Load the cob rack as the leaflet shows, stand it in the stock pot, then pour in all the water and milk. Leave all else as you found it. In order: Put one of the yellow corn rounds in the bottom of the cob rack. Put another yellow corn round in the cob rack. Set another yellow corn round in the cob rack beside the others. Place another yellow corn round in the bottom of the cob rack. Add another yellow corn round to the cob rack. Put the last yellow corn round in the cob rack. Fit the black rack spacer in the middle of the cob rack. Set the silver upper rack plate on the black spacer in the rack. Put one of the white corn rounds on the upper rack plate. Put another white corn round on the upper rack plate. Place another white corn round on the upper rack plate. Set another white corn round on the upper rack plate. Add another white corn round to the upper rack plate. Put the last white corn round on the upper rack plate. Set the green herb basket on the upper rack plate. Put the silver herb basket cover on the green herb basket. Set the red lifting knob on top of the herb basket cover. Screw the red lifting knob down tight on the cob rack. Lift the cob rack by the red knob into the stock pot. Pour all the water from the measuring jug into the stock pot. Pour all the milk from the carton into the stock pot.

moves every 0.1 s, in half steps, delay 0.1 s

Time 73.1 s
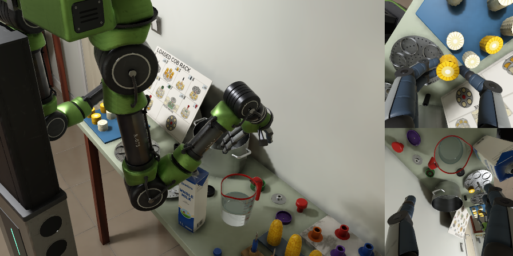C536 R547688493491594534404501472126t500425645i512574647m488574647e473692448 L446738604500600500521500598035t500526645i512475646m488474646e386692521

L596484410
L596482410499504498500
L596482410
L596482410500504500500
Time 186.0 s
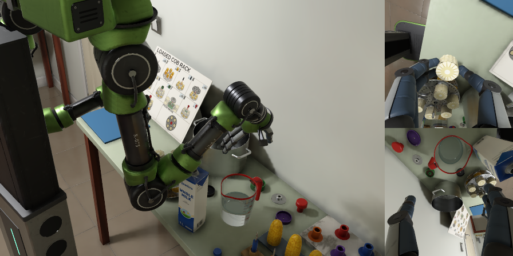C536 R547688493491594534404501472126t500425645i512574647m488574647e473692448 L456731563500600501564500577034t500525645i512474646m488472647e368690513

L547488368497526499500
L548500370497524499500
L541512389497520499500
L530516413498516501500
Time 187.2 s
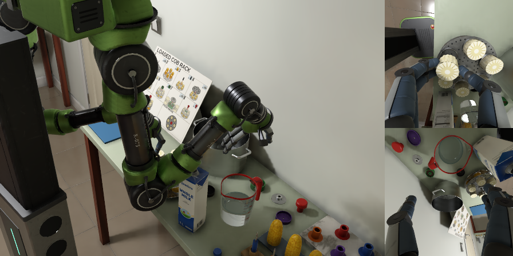C536 R547688494491594534404501472126t500428646i512571647m488571647e473692448 L468731529500600500579500561034t500525645i512474646m488472647e370691522

R534560554484492495500t500511500i500489500m500490500 L497540503
R543580572481490491500t500511500i500489500m500489500 L496544501
R551592583476488491500t500511500i500489500m500489500 L498538501
R552598586476488491500t500511500i500489500m500489500 L498530501t500491498i500507499m500509498
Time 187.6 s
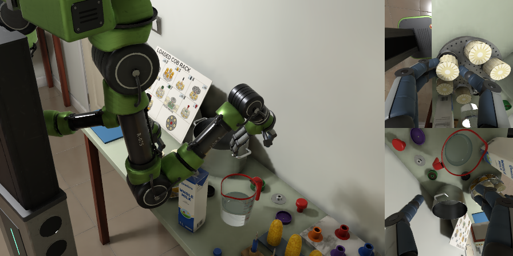C536 R553699503493597524405501468095t500443646i512555647m488556647e475692450 L468737530500600500580500560034t500525645i512475646m488472647e369691522

R551602583478490490500t500511500i500489500m500489500 L499518498t500497499i500502499m500503499
R547608576481490491500t500511500i500489500m500489500 L497510499t500501500i500499500m500499500
R539616563483492493500t500506500i500496500m500496500 Lt500502500i500498500m500498500
R534624554486494494500t500502500i500498500m500498500 L497498499t500503500i500497500m500497500
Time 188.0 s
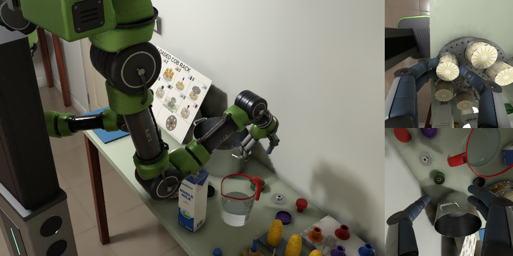C536 R562717517496599511408500462069t500457646i512543647m488543647e481690456 L469741530500600500580500560037t500527645i512473646m488471647e368690522

R529628547487494493500t500505499i500496499m500496499 L497484499t500504500i500496500m500496500
R526628542489494493500t500514498i500489499m500489499 L497468499t500505500i500496500
R521610535492496494500t500503500i500498500m500498500 L497458499m500499500
R515584527492496496500t500496500i500502500 L499456503500498500500
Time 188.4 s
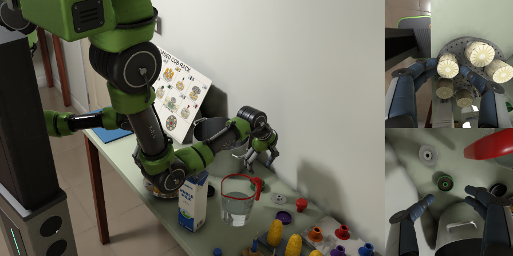C536 R567739525499600502409500458054t500466645i512536646m488536646e485689461 L468738530501600500580500560046t500532645i512469646m488468647e368690522

R509548516t500493501 L495460516501492502500
Rm500502500 L488464535501482504500
R498504501 L473460563502466506500
L460454586500452506500
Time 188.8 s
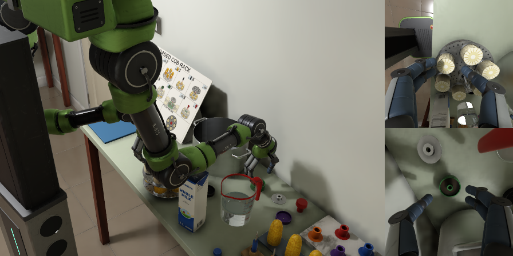C536 R569747528500600500410499457063t500459646i512540646m488539647e488688464 L467731534499600500576501565047t500533645i512468646m488468647e369691521

L443454599500442506500
L431464603501438504500
L421486598503436501500
L417508591503440497500
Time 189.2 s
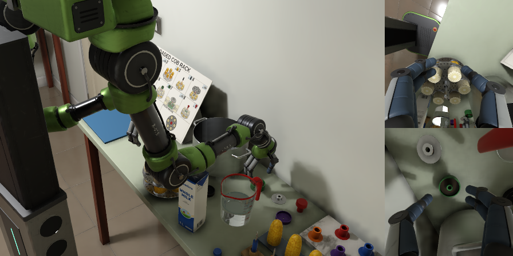C536 R569747528500600500410500457063t500459646i512540646m488540647e487688464 L458724550497600499551503586047t500533645i512468646m488468647e370691518

L427524569505452494500
L443530547505468494500
L467522523505482496500
hold
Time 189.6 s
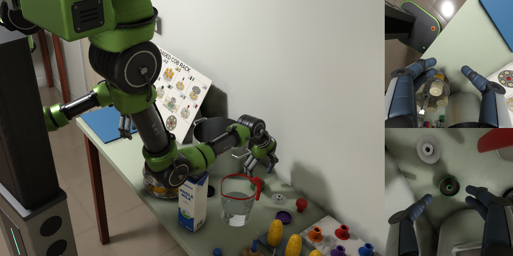C536 R569747528500600500410500457063t500459646i512540646m488540647e487688464 L447728561500600500526500597047t500533645i512468646m488468647e364689513

L496502501502498499500
hold
hold
R499514498
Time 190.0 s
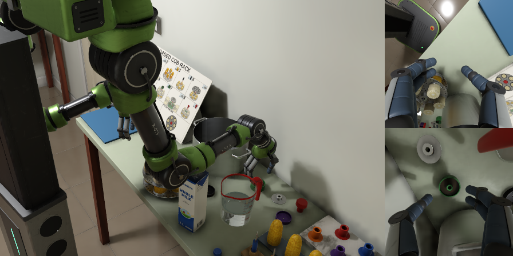C536 R569747528500600500410500457063t500459646i512540646m488540647e487688464 L446729562501600500524499597047t500533645i512468646m488468647e363689512

R499528498
R499542498
R499544498
R497544497
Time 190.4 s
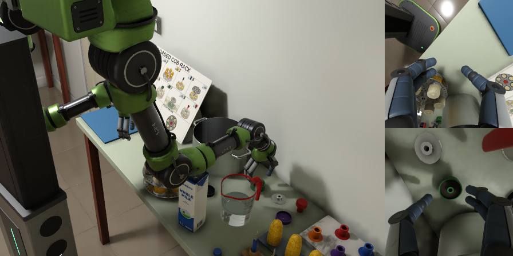C536 R569752528500600500410500457063t500459646i512540646m488540647e488687464 L446728562501600501524499597047t500533645i512468646m488468647e363689512

R495538497
hold
R494514495
hold
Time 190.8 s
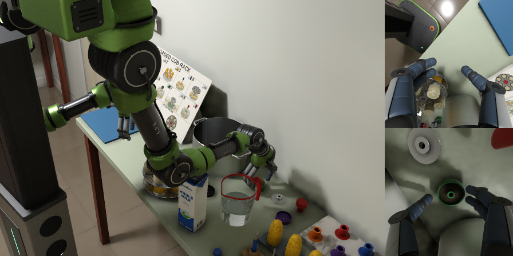C536 R569757528500600500410500457063t500459646i512540646m488540647e489687465 L446729562501600501524499597047t500533645i512468646m488468647e363689512

Rt500504500i500496500m500496500
Rt500505500i500495500m500495500
Rt500505500i500495500m500495500
Rt500505500i500495500m500495500
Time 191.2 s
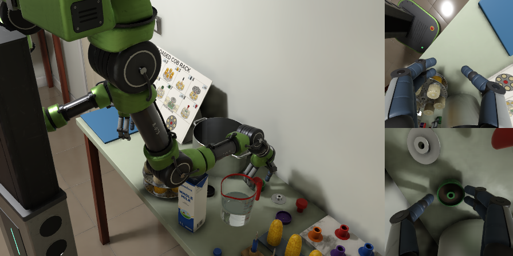C536 R569757528500600500410500457056t500463646i512536646m488536647e489687465 L446729562501600501524499597047t500533645i512468646m488468647e363689512

Rt500505500i500495500m500495500
Rt500505500i500495500m500495500
Rt500501500i500500501m500495500
Rt500503499i500498500m500498500
Rt500509498i500494499m500495499
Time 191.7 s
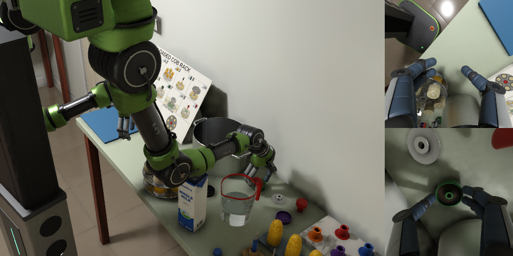C536 R569757528500600500410500457049t500466646i512533647m488532647e489687465 L446729562501600501524499597047t500533645i512468646m488468647e363689512

Rt500514497i500490498m500491498
R497500497t500514497i500489498m500490498
R497480497t500514497i500488498m500489498
R497452497
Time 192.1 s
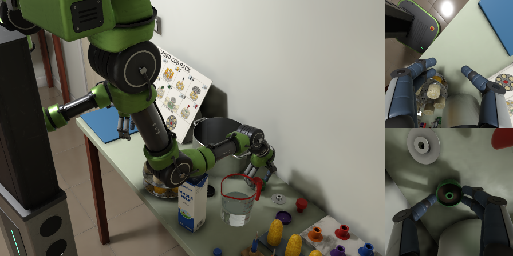C536 R569757528500600500410500457046t500469645i512533647m488531647e489687465 L446729562501600501524499597047t500533645i512468646m488468647e363689512

R497414497
R494386495
R493364498
R481364500500496500500
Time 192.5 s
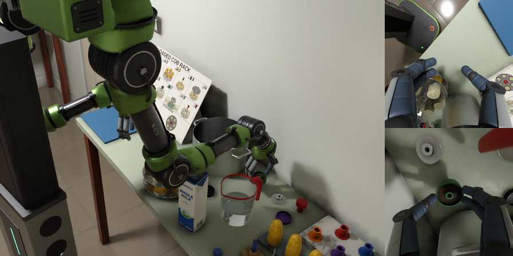C536 R569745527500600500410500457046t500469645i512533647m488531647e487688464 L446729562501600501524499597047t500533645i512468646m488468647e363689512

R446386502500488500500
R411414504500480500500
R380442504500474500500
R367458504500470500500
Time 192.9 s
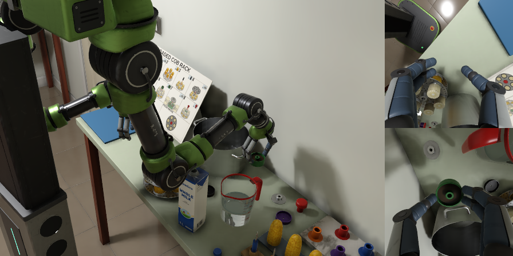C536 R562725528500600500412501452046t500469645i512532647m488531647e484689462 L446728562501600501524499597047t500533645i512468646m488468647e363689512

R361468505500468500500
R361472505499468503500
R362474507499468503500
R361474505499468503500
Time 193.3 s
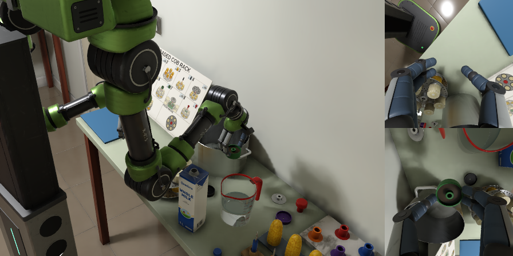C536 R539719529501600500422501437046t500469645i512532647m488531647e473691454 L446728562501600501524499597047t500533645i512468646m488468647e363689512

R361472505501468502500
R361472505501468502500
R359478506501468502500
R362490507501468502500
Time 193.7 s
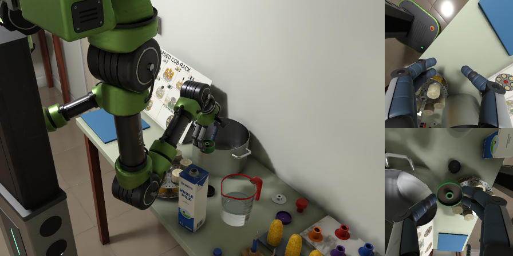C536 R516714530501600500435501424046t500469645i512532647m488531647e466692446 L446728562501600500524499597047t500533645i512468646m488468647e363689512

R368518507501470502500
R380546506501472502500
R405560504501478502500
R429556501500484500500
